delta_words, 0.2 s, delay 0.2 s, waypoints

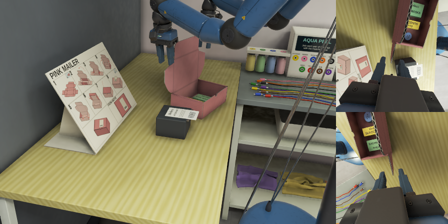R 179 390 1544, -7 98 -16, -84 3 55, 34. L 7 388 1283, 12 98 13, 83 -3 -55, 34. Base. Camera 617, 1 43 90, 100 -3 0

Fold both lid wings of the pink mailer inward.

R down 20 tipaway 0 L down 20 B500500500
